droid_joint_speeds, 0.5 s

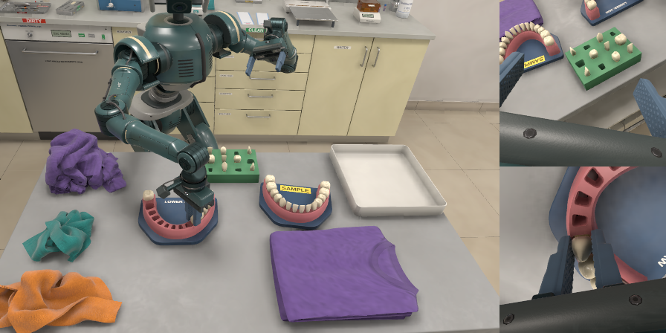R joints 85 52 -81 59 -97 93 101, 558 -451 66, 0 -2 -100, -100 7 -1, 19. L joints 53 45 -21 136 -92 73 -17, 372 73 276, 36 -82 -44, -90 -18 -39, 110. Torso joints 317. Base. Camera 1112 -986 870, -45 64 -62, 77 63 8

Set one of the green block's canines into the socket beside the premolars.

[0.01, 0.00, 0.00, 0.00, 0.00, 0.01, 0.00, 0.69, 0.00, 0.00, 0.00, 0.00, 0.00, 0.00, 0.00, 0.00, 0.000, 0.000, 0.000, 0.000]
